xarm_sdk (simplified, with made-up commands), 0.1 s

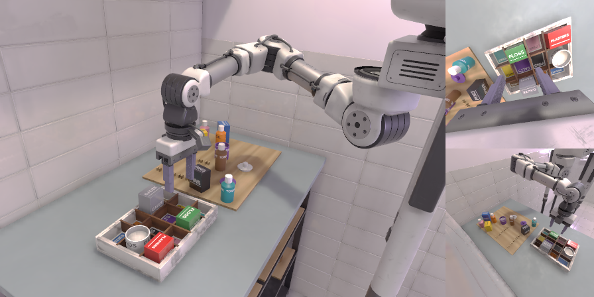R 589 245 157, 1 1 -100, -4 100 1, 64. Base. Camera 140 711 562, 52 -74 -44, -80 -60 6
arm.set_servo_cartesian([588.7, 244.5, 156.7, 179.6, 0.5, -178.0])
arm.set_gripper_position(498)
base.move(0.0, 0.0, 0.0)

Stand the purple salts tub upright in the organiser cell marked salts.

arm.set_servo_cartesian([609.8, 192.4, 162.6, 179.9, 0.2, -181.0])
base.move(-0.3, 0.1, 0.0)
